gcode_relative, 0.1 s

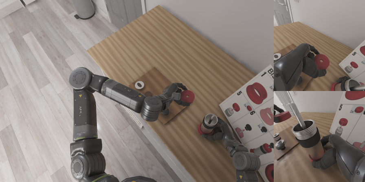R 555 126 882, -39 66 -64, 86 51 1, 58, tips 16 9 124, 24 80 126, 7 84 125, -10 43 56, -22 41 51. L 528 265 1018, 60 -37 -71, -52 -85 0, 36, tips 15 -12 125, 15 -82 125, 6 -45 62, -10 -42 56, -22 -42 51. Base. Camera 224 -10 1804, 16 47 -87, 84 -52 -13

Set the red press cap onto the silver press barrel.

T1 G91 G1 X0.0 Y0.0 Z0.0 A0.0 B0.0 C0.0 S42.5
T2 G91 G1 X3.2 Y-21.7 Z10.6 A0.3 B0.1 C1.4 S20.8
